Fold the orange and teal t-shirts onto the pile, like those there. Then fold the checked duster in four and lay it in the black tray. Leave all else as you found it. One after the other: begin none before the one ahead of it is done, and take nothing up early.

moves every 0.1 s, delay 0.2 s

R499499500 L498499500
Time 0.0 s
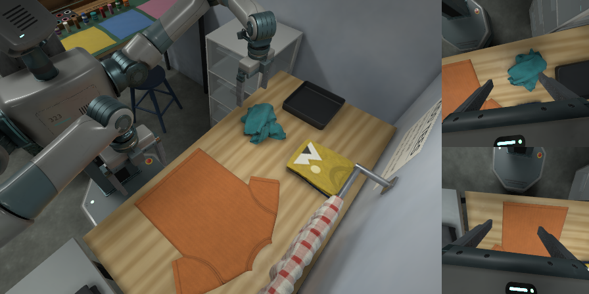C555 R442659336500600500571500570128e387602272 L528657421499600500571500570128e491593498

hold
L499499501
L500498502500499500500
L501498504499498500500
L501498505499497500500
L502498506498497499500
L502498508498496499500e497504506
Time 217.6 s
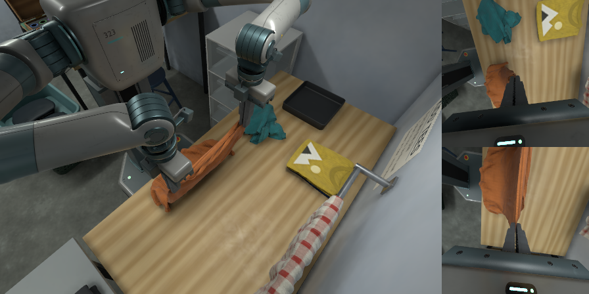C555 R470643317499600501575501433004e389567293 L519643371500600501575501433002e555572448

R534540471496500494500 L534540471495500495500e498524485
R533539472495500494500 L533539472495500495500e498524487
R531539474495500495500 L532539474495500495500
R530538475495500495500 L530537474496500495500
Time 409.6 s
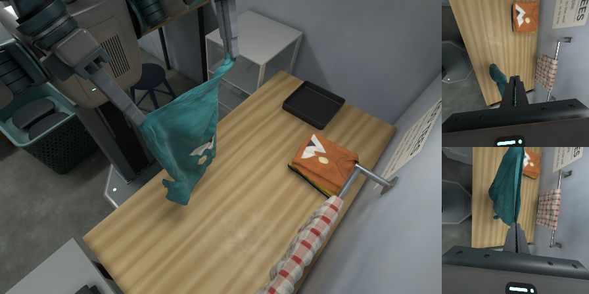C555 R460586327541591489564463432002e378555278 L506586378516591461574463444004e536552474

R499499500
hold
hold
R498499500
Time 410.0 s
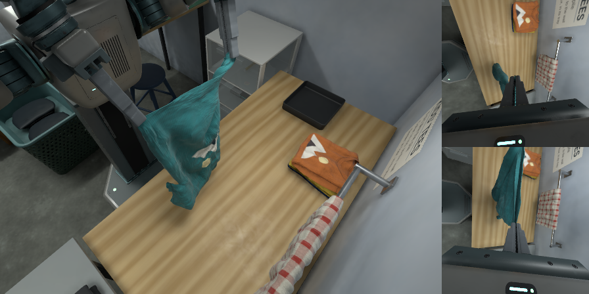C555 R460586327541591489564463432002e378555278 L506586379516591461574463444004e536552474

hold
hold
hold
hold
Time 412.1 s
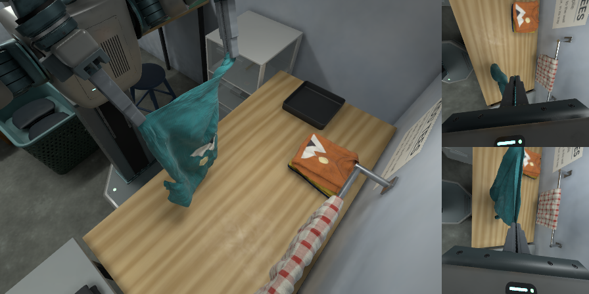C555 R460586327541591489564463432002e378555278 L506586379515591461574463443004e536552474

R497501503 L497501503502511496500
R497500502 L497501503501511496500
R497500502 L497501503501512496500
R497500502500499501500 L497500503502512496500
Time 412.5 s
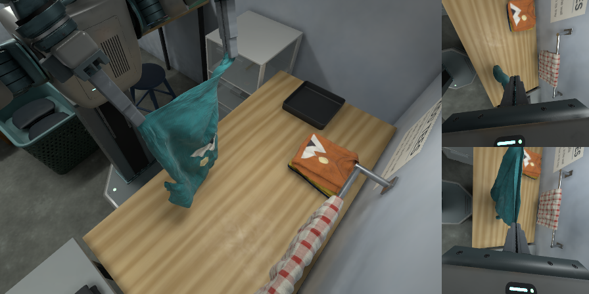C555 R460587328541591490564464432002e378556277 L506586379514591461565462434003e537553474

R497501503 L498500503502512496500
R496501503 L498500502502513496500e501502501
R496501502 L497501503502514496500
R496500502501500500500 L497501503502514495500
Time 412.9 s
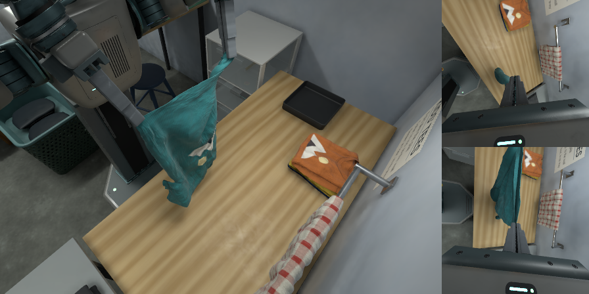C555 R459587328540591491565465433002e378556277 L505587380512591461552460425003e537555474

R496501503 L497501504502515495500
R496501503 L497501503502515495500
R496501503500500501500 L497501503502516495500
R496501503 L497501504503517494500
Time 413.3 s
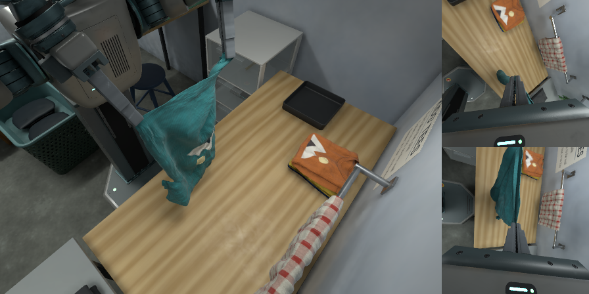C555 R458587329540591491565465432002e377556277 L504588381511591461537460416003e538556475

R496501503 L496500504503517494500
R496501503 L496500504503518494500
R496500503501500501500 L496500504502519494500
R496500503 L497501504502519494500
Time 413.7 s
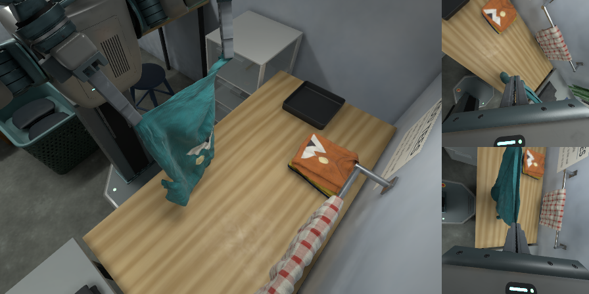C555 R457588330539592491565466432002e377556277 L504588382509592462516461410003e538557475

R496501503 L497501504502520493500
R495501503501499501500 L497501504502520493500e502505501
R495501503 L496501505502521493500e501504502
R495501503 L496501505501521493500
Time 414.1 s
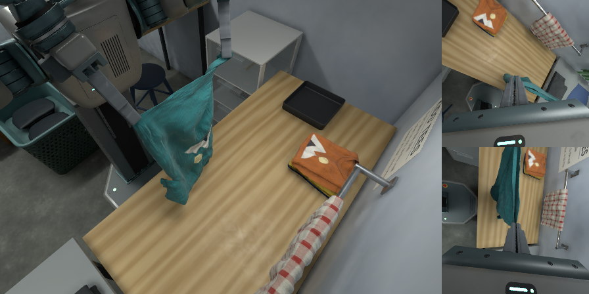C555 R456589331538592492565467432002e377556277 L503589383507592462492463408003e539560475

R495501504501500501500 L496501505501522493500
R495500504 L496501505501522493500
R495500504501500501500 L496500505502523493500
R495500503 L497500505502521493500
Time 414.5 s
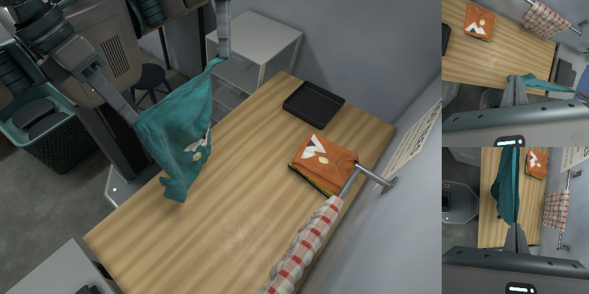C555 R455589332538592493566468432002e377556277 L502589384505592462466466412004e540561476

L497500504501515495500
R497500501
hold
L499499501
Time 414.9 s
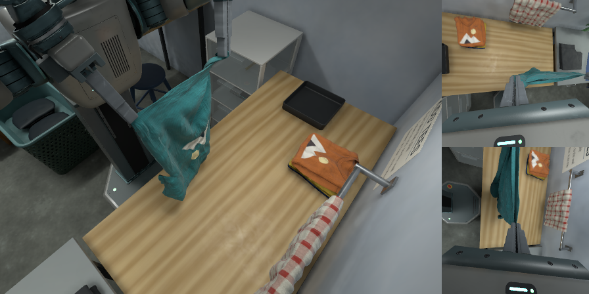C555 R454590333537593494566470432002e377556277 L501590386502593463443470423004e540563476

hold
hold
R498499501500500501500 L499499501501506498500
R497500501 L498500503501513496500
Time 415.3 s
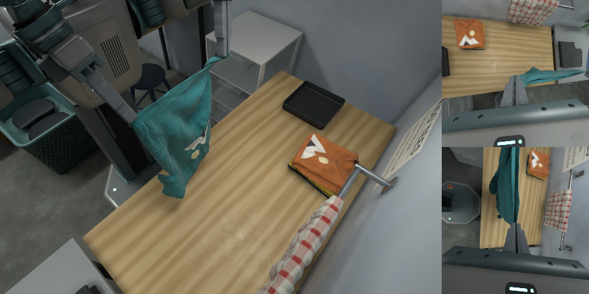C555 R454590333537593494567470432002e377556277 L501590386502593462441471425004e540564476

R496500502501499501500 L497500504502519494500
R495500502 L497501504502522493500
R495500503501500501500 L497500504501522492500e501503499
L498500504501522492500
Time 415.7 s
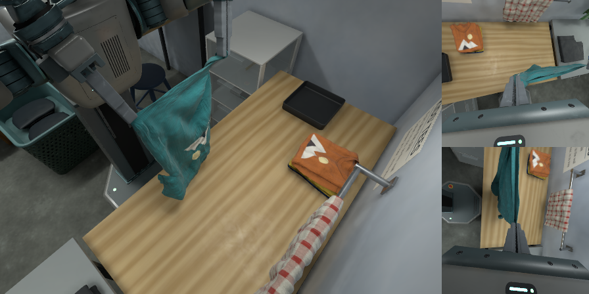C555 R453590333536593495567470432002e377556277 L501590386501593463432473432004e541565475

R497500502500500501500 L498499504500522493500
R497500502 L498500504500522493500
R497500502 L499500503500521493500
R497500501501500501500 L498500503500520493500
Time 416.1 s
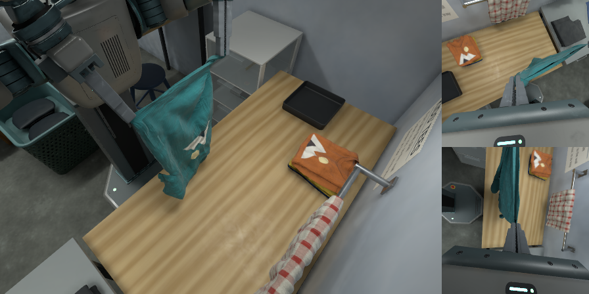C555 R452590334535593496567472432002e377556277 L500590387499593464414481453004e541566475

R496499501 L498499503500519493500
L498500503500519494500
R497499501 L498500503500519494500
R497500501 L499500503500518494500
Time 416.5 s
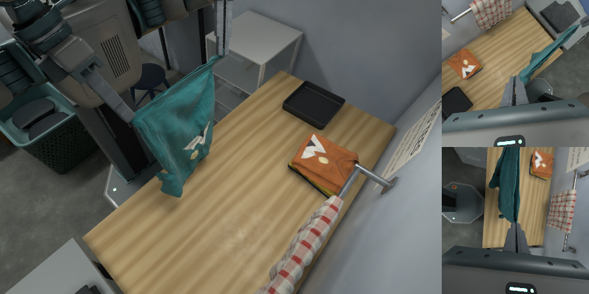C555 R452591334534594497568473432002e377557277 L500590388498593463404488475004e542568475

L499500503500517494500
R497500501 L499500503500517495500e501505498
R497499501500500501500 L498499502500516495500
L498499502500515495500
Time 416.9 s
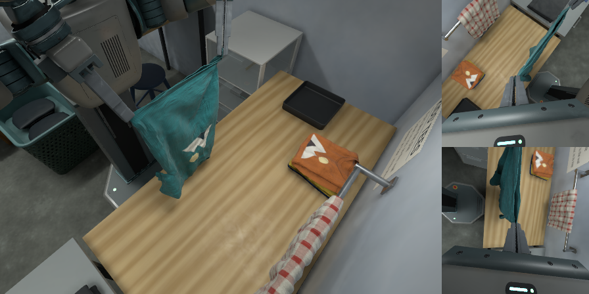C555 R451591334534594497568473432002e376557277 L500591389496593464400495497004e542571474

R498499501 L498499502500514495500
R498500501 L499500502500514495500
L499499502500514495500
R497500501501500500500 L499499502500513496500
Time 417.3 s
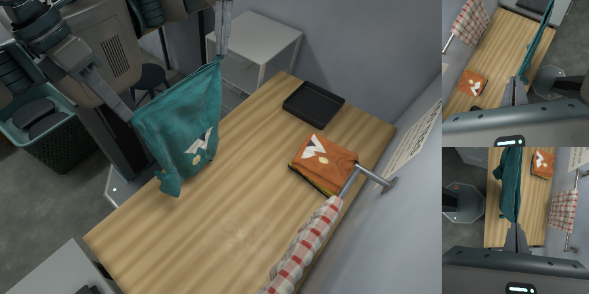C555 R451591335534594497568473432002e377556277 L500591389494593464401500516004e543572474

L499499502500512496500
L499499502500512496500e501503499
R498499500500499501500 L499499501500512496500
L499499501500511496500
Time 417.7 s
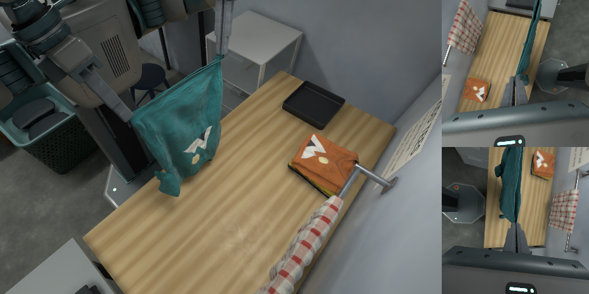C555 R451591335534594498568474431002e376557277 L500591390493593465405505532004e543573473

L498499501500511496500e504514484
L499499501500511496500e507531465
L500500501500508497500e507535463
hold
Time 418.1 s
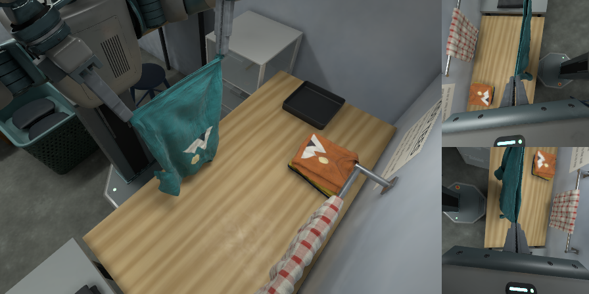C555 R451591335533594498569475432002e376557277 L500591390492593465411509545004e544575472

hold
hold
hold
R498499501
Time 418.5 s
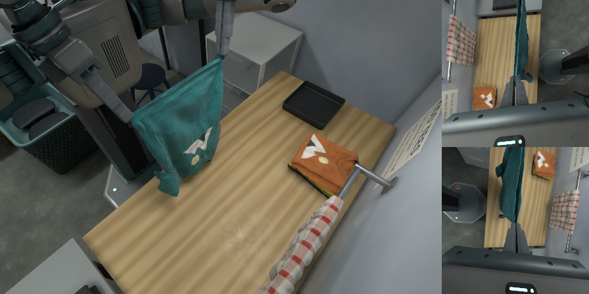C555 R451591335533594498569475432002e376557277 L500591390492594465415511551004e545583463

hold
hold
L499499501
hold
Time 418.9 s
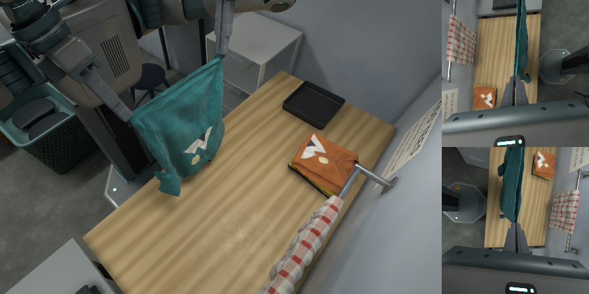C555 R451591335533594498569475432002e376557277 L500591390492594466415512551004e545583463

hold
hold
hold
hold
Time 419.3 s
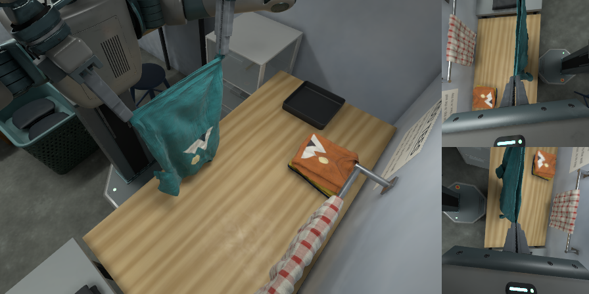C555 R451591335533594498569475432002e376557277 L500591390492594466415512551004e545583463

hold
hold
hold
hold
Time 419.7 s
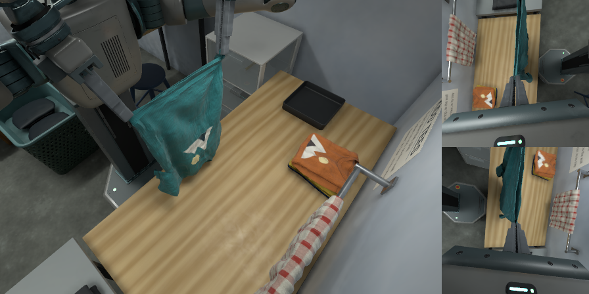C555 R451591335533594498569475432002e376557277 L500591390492594466415511551004e545583463

hold
hold
hold
hold
hold
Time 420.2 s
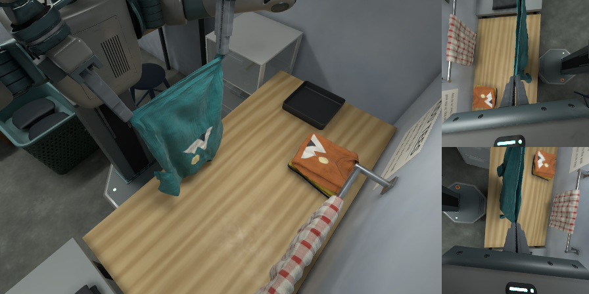C555 R451591335533594498569475432002e376557277 L500591390492594466415511551004e545583463

hold
hold
hold
hold
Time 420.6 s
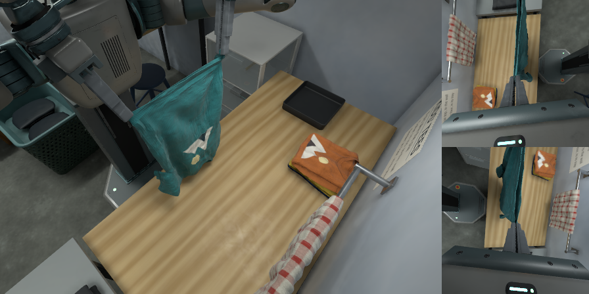C555 R451591335533594498569475432002e376557277 L500591390492594466415511551004e545583463

hold
R489500510502500503500 L488500509502499501500
R480500519504499505500e498495501 L478501517504497503500
R474501525506498507500 L472502522506496504500
R475502523507498508500 L473503521506495504500
R481505518507498509500 L479505517506495504500
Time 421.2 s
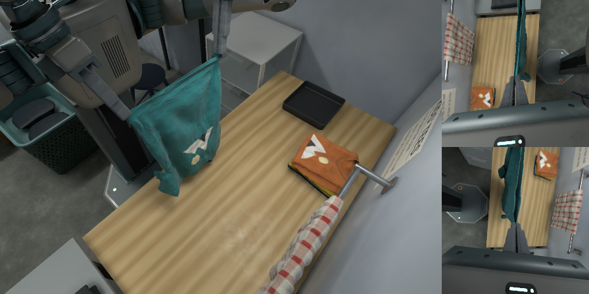C555 R448591337531595500569478432002e376556277 L497591392491594467414509550004e545582463

R488508512507498509500 L486507511506495504500
R495513505 L494513505505497504500
R500519500 L500519500503498503500
R504527496501500501500 L505527496
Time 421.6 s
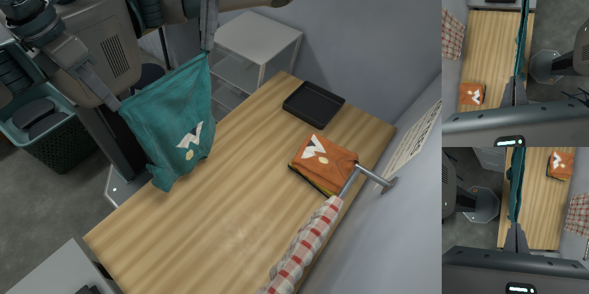C555 R442593344522597508573490432002e377556277 L490593398489596473411502545004e545580464

R507532493 L507531494500498500500
R510532491500500499500 L510532491500497500500
R512531488499500498500 L513531489500496499500
R515529486498501498500e501519495 L516529486499495499500e502523506
